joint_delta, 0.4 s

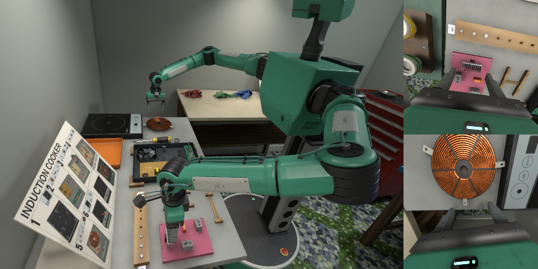R joints 87 58 -111 73 95 -67 -85, 636 -516 69, 0 0 -100, 99 17 0, 80. L joints 89 49 -111 84 92 -69 35, 645 357 85, -1 0 -100, 0 -100 0, 72. Torso joints 682. Base. Camera 724 764 661, -27 -82 -50, -96 25 12

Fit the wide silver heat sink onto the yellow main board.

R498499500498500501499500 L497492485493502517500500 T501
